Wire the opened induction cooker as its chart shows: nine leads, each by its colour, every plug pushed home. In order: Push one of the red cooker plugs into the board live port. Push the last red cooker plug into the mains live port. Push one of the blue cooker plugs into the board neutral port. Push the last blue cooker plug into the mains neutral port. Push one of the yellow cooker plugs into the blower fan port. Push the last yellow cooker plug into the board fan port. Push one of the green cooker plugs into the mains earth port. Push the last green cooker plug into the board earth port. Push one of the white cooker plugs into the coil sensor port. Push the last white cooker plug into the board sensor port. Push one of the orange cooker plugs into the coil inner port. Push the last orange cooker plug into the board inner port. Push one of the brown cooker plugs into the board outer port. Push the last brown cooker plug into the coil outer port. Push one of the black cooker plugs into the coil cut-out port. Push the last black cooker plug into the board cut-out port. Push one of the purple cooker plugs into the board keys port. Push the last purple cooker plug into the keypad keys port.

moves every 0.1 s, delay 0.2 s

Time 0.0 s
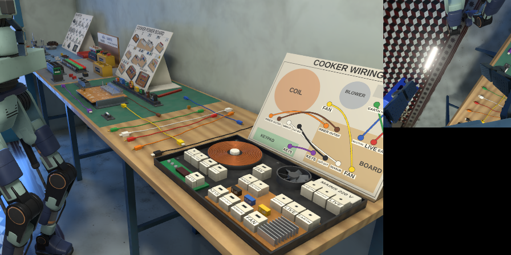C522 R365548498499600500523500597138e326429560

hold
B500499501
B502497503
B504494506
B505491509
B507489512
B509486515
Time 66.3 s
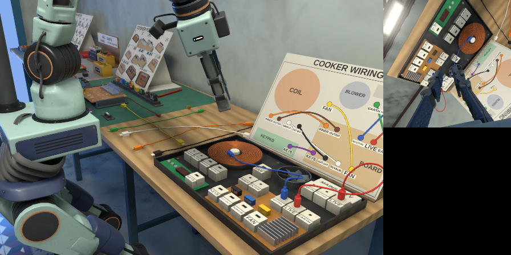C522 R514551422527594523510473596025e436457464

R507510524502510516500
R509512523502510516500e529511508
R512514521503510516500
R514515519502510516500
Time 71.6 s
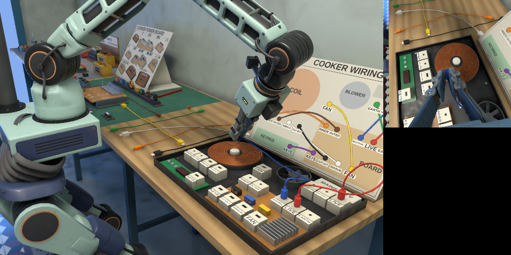C522 R529581447480583552582485555011e479487460

R509487477491491486500
R510488478491491486500
R512489480490491486500
R513491481490492486500
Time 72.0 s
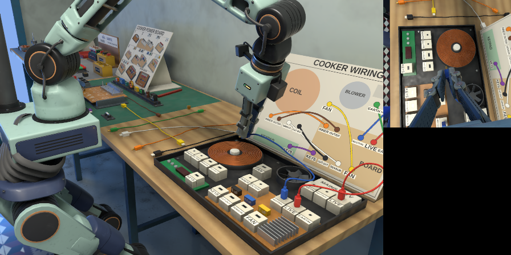C522 R532575437492592539569477568011e472480461

R515492482490492486500
R516494482490492486500
R517495483490492486500
R518496484490492485500
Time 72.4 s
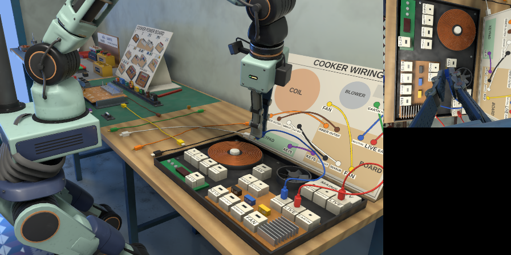C522 R539572429508596525554474580011e467475462

R519497485491492485500
R519498486491492485500
R519499486491492485500
R518499486492493484500
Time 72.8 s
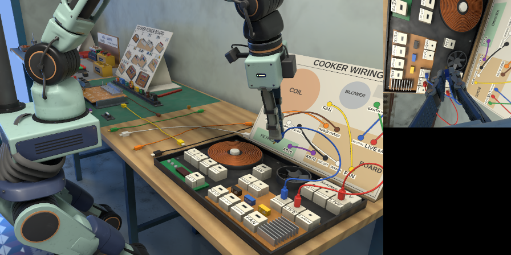C522 R547571422527595515538475589011e463472462

R518499487492492484500
R517501488492492485500
R516503490491491486500
R515505492489491487500
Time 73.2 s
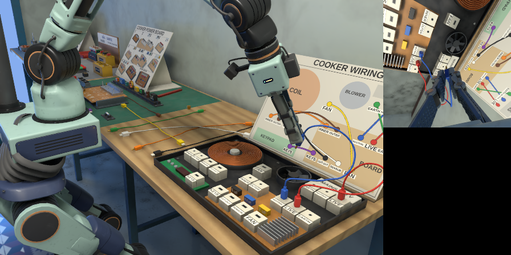C522 R555571417547588508521480596011e459470459

R512513496487492489500
R509524499487493492500e501502492
R507535500490495495500
R508541500495498498500
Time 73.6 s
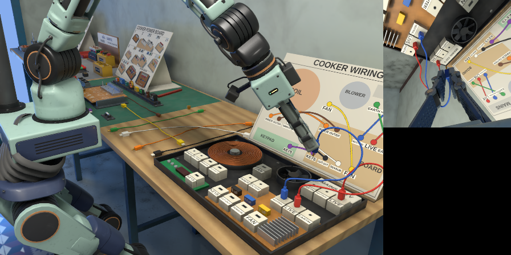C522 R560576415560580500507495600011e458470455

R513536500
R518525500
R516513500
R512506500
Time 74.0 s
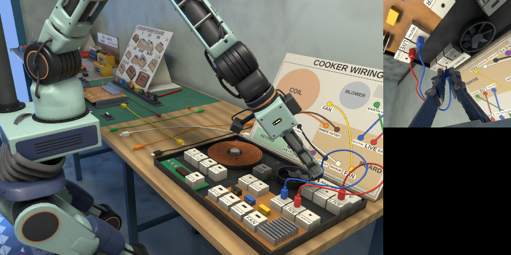C522 R566591415561579498505499600011e465477448

hold
R502500500
hold
hold
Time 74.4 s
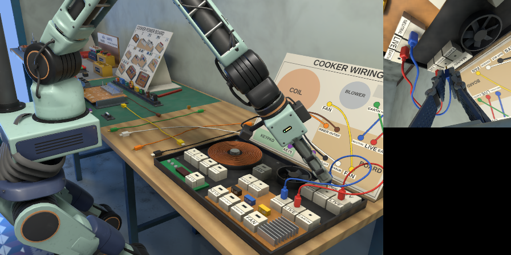C522 R569593415562579498505499600011e467479448

R500504500499499500500
R500507500498499500500
R501507501
R501505501
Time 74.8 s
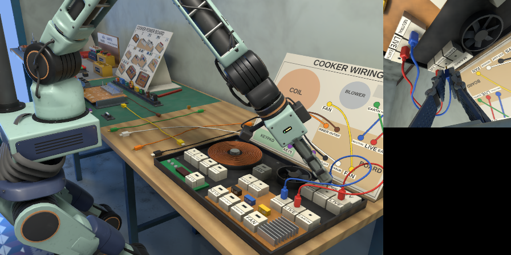C522 R569594415562579497504501600011e468480447

R500505500
R500505499
R499508499
R499511500500500500500
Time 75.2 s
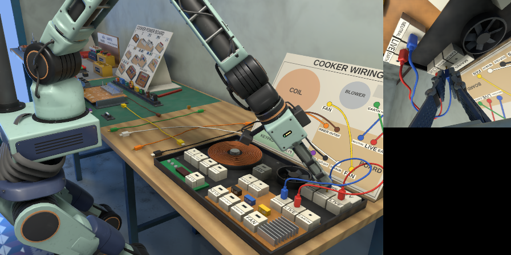C522 R569596415562579497504501600011e468481446

R500513500
R500514499
R500514499
R500509499
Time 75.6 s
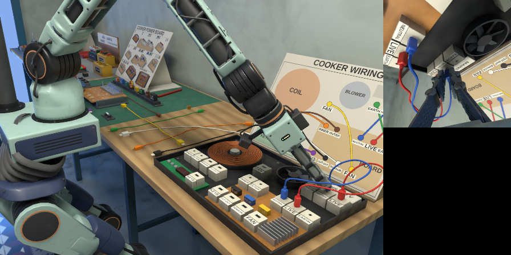C522 R569598415563578497504501600011e468482443

R500504500
R500500500
R500499500
hold
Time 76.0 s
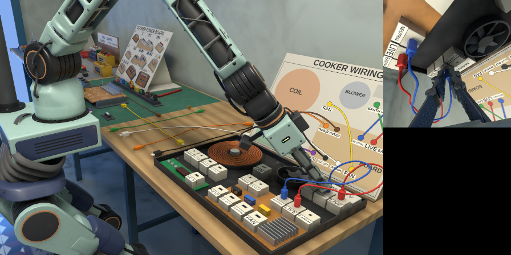C522 R569598415562578497504501600011e468482444

hold
R499499500500500500514
hold
hold
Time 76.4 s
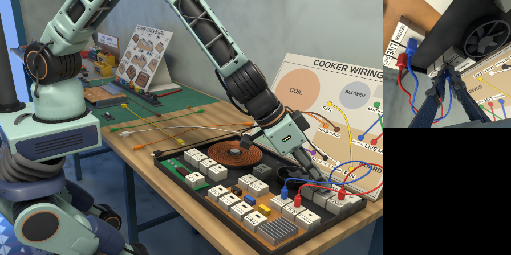C522 R569598415562578497504501600013e468482444

hold
R499499500
R494492500
R487483500
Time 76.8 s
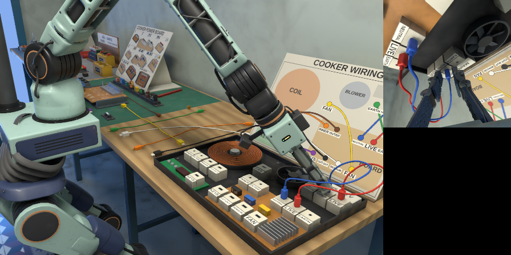C522 R569597415562578497504501600025e468481444

R481473501500500501500
R477467502500499502500
R477459503
R477454503501499501500
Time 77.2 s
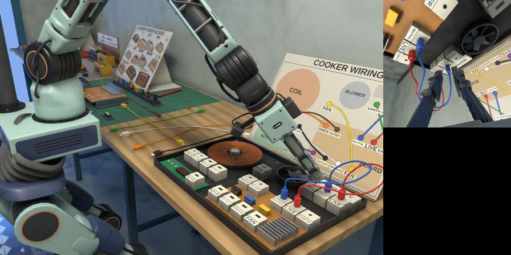C522 R561587415561579497503501600025e461473450

R476457512502498503500
R474465522504497507500
R473481535506496511500
R471497544507496514500
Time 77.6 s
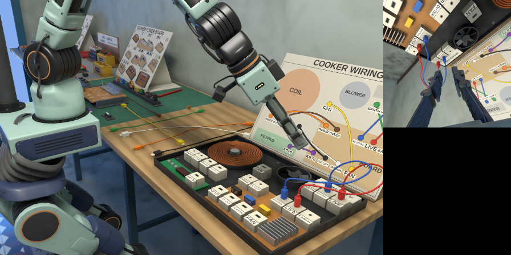C522 R551569420558582501501498600025e449463460

R471508548508495516500
R472512548508495517500
R472514548507496517500
R472514549506497517500
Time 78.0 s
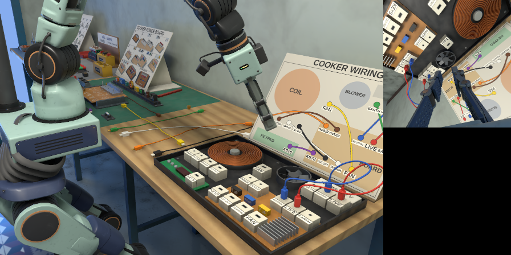C522 R538570439539591513496487599025e445461467

R471513549505499516500
R471512548504501515500
R471511547504502515500
R470510547503504515500
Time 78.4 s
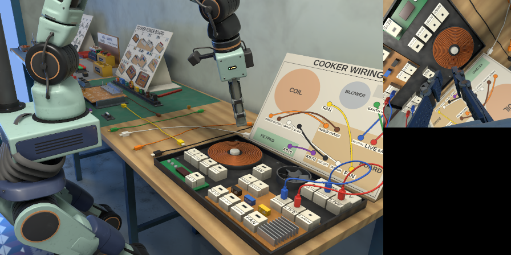C522 R526575460517597520498480598025e444460472

R469510547503506515500
R469509547503507514500
R469508546503508514500
R469507546502509514500
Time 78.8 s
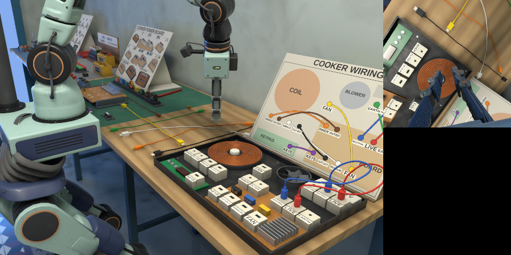C522 R512579480498597523511477597025e443460478

R469507546502510514500
R468507546503511513500
R468506545504512513500e500501513
R468505545504512513500
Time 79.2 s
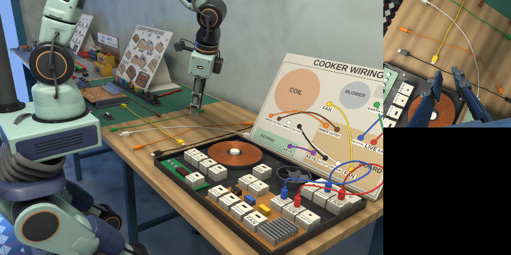C522 R498582500482595527531479593025e443460483

R468505545504512513500
R468505545505511512500
R468504545505511511500
R468503545505511511500
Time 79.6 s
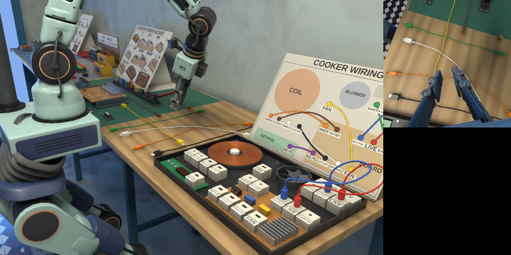C522 R484585519471589536550482585025e442460487

R467503545506511511500
R467502544506511510500
R466501544505510510500
R466500544505509509500
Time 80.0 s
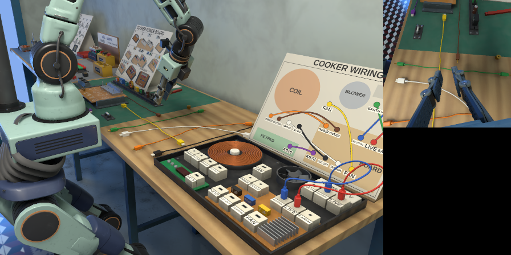C522 R469586539464580547566487574025e442460491

R465500544505509509500
R465498543504508508500
R464498542503506508500
R464499541503505507500
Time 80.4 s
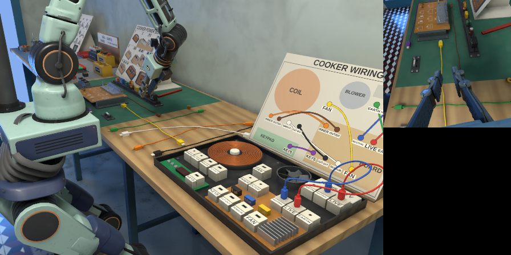C522 R454586557460573556576493564025e440461495

R466503539502505506500
R468508536502505506500
R475515529502504505500
R484519520502503503500
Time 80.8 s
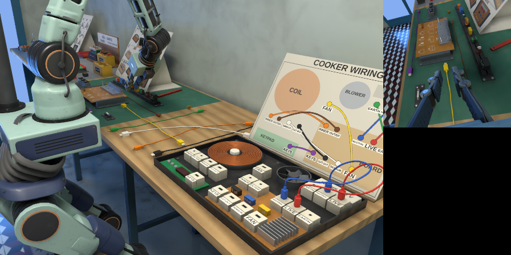C522 R438587574457567561581500558025e440463501

R491518512
R496514506
R499507502
hold
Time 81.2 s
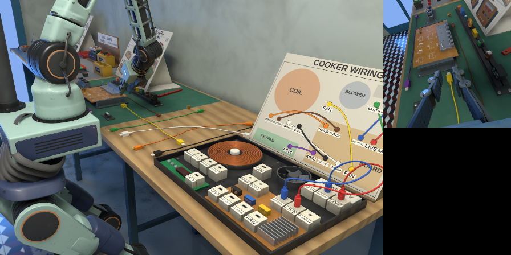C522 R433595580457565563583501556025e445468508

hold
R501500500
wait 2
R497510502
R494520503
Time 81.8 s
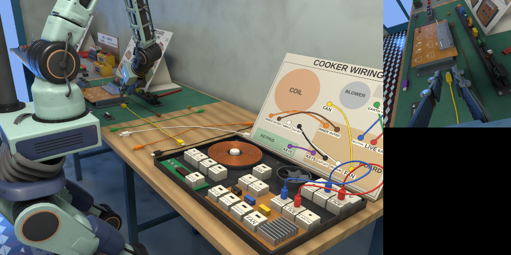C522 R433595580457565563583501556025e446468509

R495524504
R497522502
R498517501
R499511500
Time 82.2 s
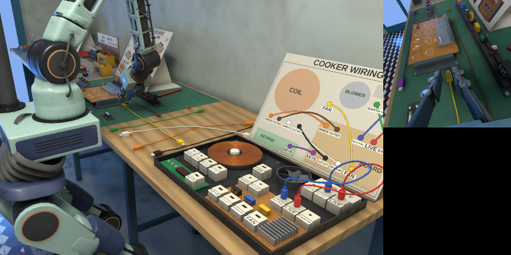C522 R431603582457565563583501556025e451474515

R500505500
hold
hold
hold
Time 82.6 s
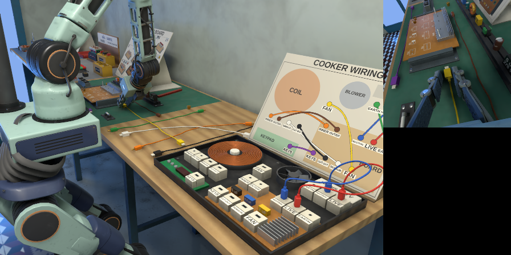C522 R431607582457565563583501556025e453477517

R500500500500500501475
hold
hold
hold
hold
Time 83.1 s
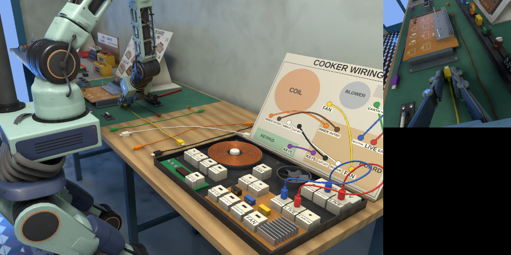C522 R431607582456564563583502556016e453477517

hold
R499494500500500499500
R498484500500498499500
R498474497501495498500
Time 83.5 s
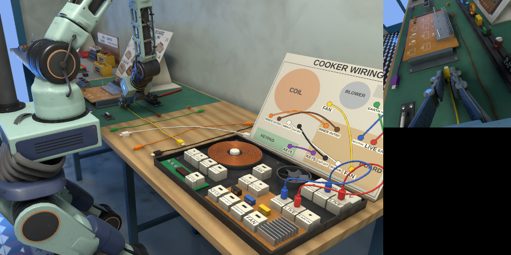C522 R431607582456564563583502556015e453476516

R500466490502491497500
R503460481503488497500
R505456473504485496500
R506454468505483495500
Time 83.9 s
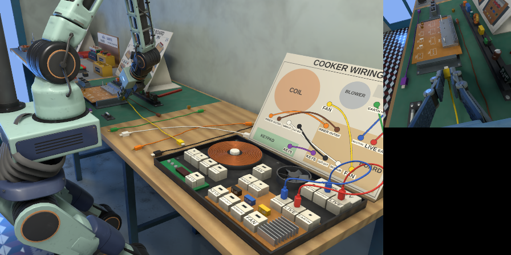C522 R430595579453565560577497563016e444466506

R506455466505482496500
R507457465504482496500
R511458464504482495500
R514457465504481495500
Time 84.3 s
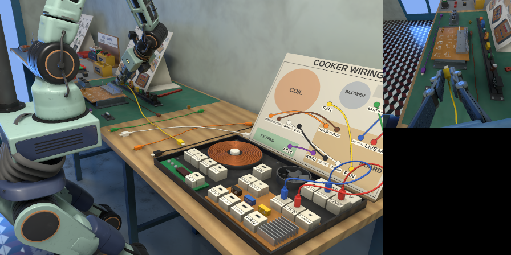C522 R433575565445565553560487579015e433458492

R518458466502481494500
R523461468501481493500
R526462470501482492500
R531464473500483490500
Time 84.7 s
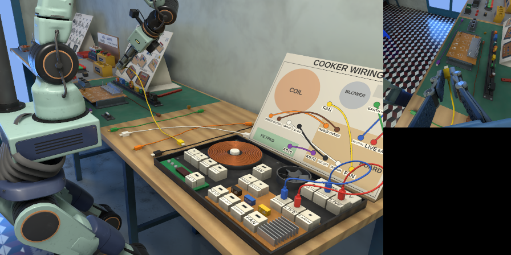C522 R440557550439568540535478591015e425455484

R534466476499484488500
R538469479498485487500
R540472481499486487500
R541476483499487486500
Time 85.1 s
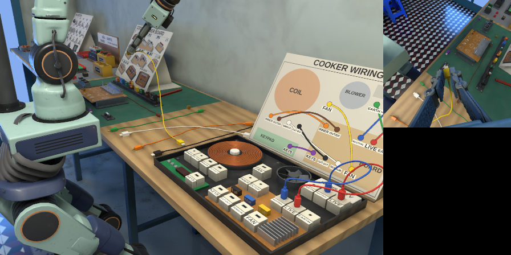C522 R454541539443578526508474596015e423454482

R541479485499487485500
R541483485500487485500
R540488486501487485500
R539495485501487486500
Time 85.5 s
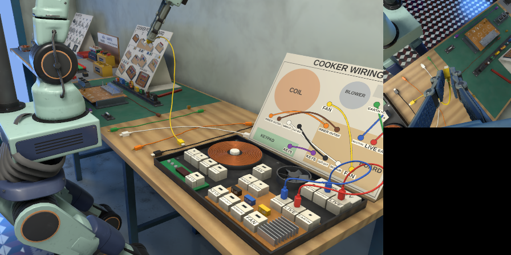C522 R472531532457589515484476596015e425454483

R538501485501486487500
R536508485502485488500
R533515485502484488500
R530524485501483489500
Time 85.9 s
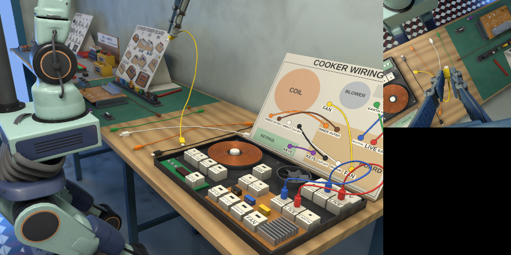C522 R489530526472596510460479589015e428455483

R528533485501483490500
R527540482501484490500
R525543478502486491500
R523542473503489490500
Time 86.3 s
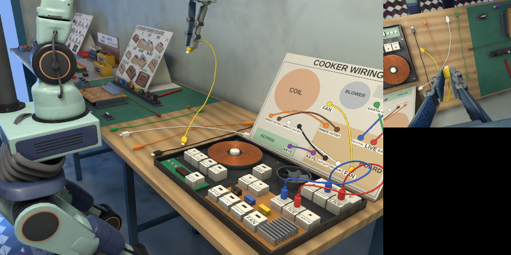C522 R502542519485599507436484576015e432456484

R523538467504492489500
R522533461506496489500
R522529457507499489500
R521525453508502489500
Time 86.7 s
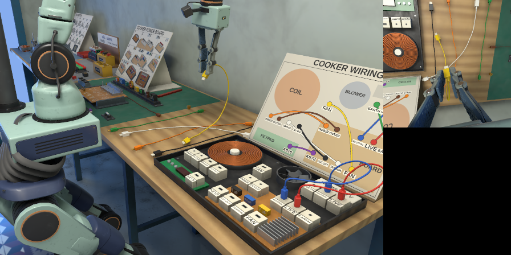C522 R512559507497599511424491564015e434457481

R519521451508504489500
R518518450508506489500
R518515449508508489500
R517513448508509489500
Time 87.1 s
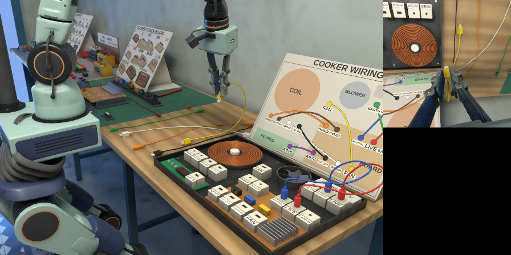C522 R521569487513596524425494565015e437457475

R517514448508509489500
R518515450508508488500
R518517450507508488500
R518520453506508489500
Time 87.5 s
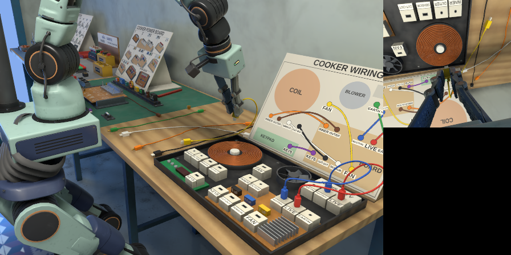C522 R529576465532589533433496574015e443460465

R517522457505508490500
R516524467504506492500
R513524478503505494500
R510520489502503496500
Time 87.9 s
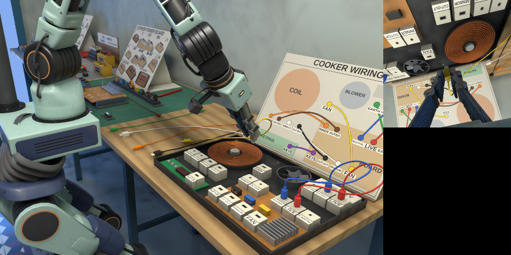C522 R537585445548580536442498581015e453467452

R506515496
R503509500
hold
hold
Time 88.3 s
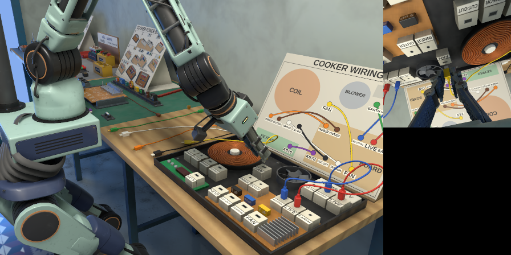C522 R540593440553576537444499583015e457472447

hold
R500500501
hold
hold
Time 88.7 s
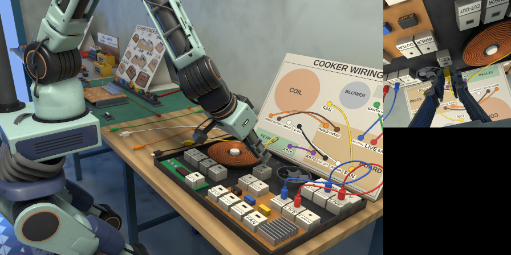C522 R540593441553576537444499583015e457472447

hold
hold
hold
hold
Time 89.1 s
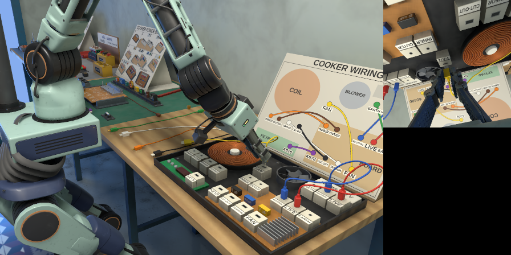C522 R540593441553576537444499583015e457472447

hold
hold
hold
hold
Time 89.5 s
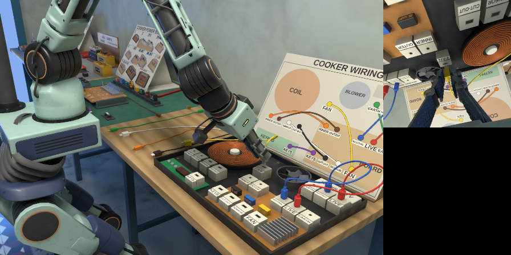C522 R540593441553576537444499583015e457472447

hold
hold
hold
hold
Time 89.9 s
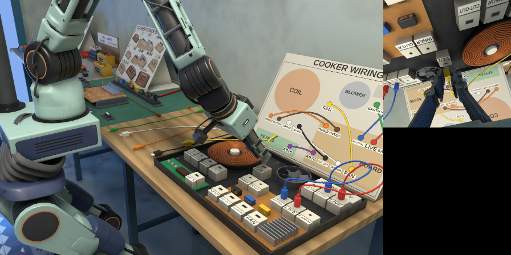C522 R540593441553576537444499583015e457472447

hold
hold
hold
hold
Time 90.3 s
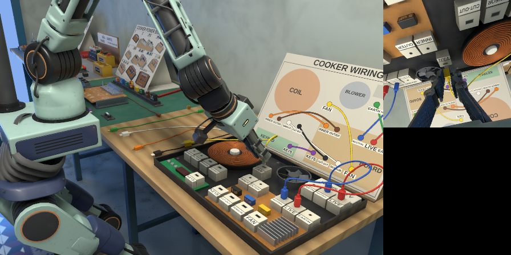C522 R540593441553576537444499583015e457472447

hold
hold
hold
hold
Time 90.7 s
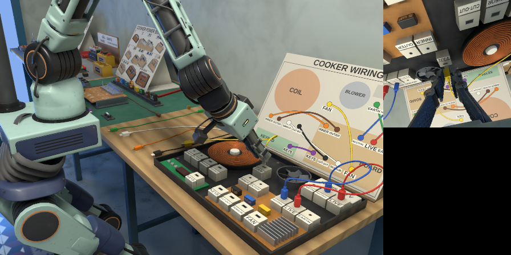C522 R540593441553576537444499583015e457472447

hold
hold
hold
R501503500499501499500
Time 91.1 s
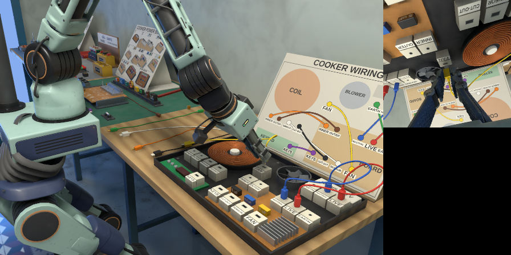C522 R540593441553576537444499583015e457472447

R501506500
R500506500
R500505499e504502502
R500504499
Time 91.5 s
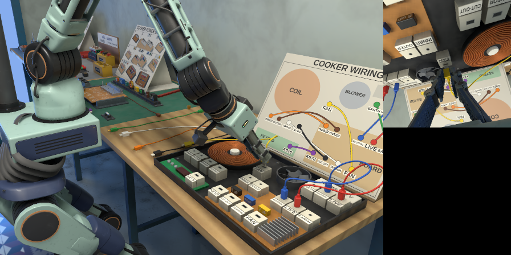C522 R541595441554576536445500583015e458472447

R500505500
R500507500
R500510500
R500512500499500501500
